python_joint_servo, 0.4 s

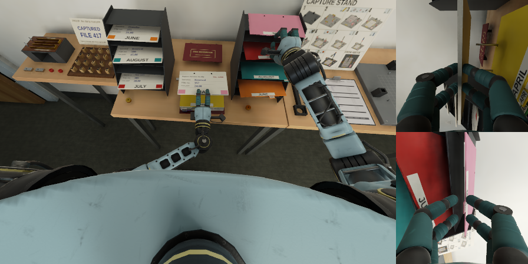R joints 25 41 -26 107 2 -48 47, 659 -276 259, 96 -4 -27, 27 -1 96, 12, tips 19 -14 131, 19 14 131, -19 14 131, -19 -14 131. L joints 3 6 -55 91 -91 -58 96, 498 6 129, 100 4 8, 8 0 -100, 0, tips 18 7 129, 19 -9 131, -19 -9 131, -19 6 130. Torso joints 699. Base. Head 4 67. Camera 111 2 615, 39 3 -92, 6 -100 0
right.servo_j([0.436, 0.711, -0.455, 1.865, 0.029, -0.841, 0.813])
right.gripper.move(0.012)
right.move_thumb(0.019, -0.014, 0.131)
right.move_index(0.019, 0.014, 0.131)
right.move_middle(-0.019, 0.014, 0.131)
right.move_ring(-0.019, -0.014, 0.131)
left.servo_j([0.057, 0.112, -0.967, 1.582, -1.590, -1.015, 1.681])
left.gripper.move(0.000)
left.move_thumb(0.018, 0.007, 0.129)
left.move_index(0.019, -0.009, 0.131)
left.move_middle(-0.019, -0.009, 0.131)
left.move_ring(-0.019, 0.006, 0.130)
torso.move(0.699)
base.move(0.000, 0.000, 0.000)
head.move(0.063, 1.166)

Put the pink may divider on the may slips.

right.servo_j([0.437, 0.703, -0.459, 1.865, 0.020, -0.845, 0.815])
right.gripper.move(0.011)
left.servo_j([0.057, 0.118, -0.965, 1.586, -1.590, -1.013, 1.684])
left.move_thumb(0.018, -0.005, 0.123)
left.move_index(0.019, 0.018, 0.114)
left.move_middle(-0.019, 0.017, 0.114)
left.move_ring(-0.019, -0.016, 0.118)
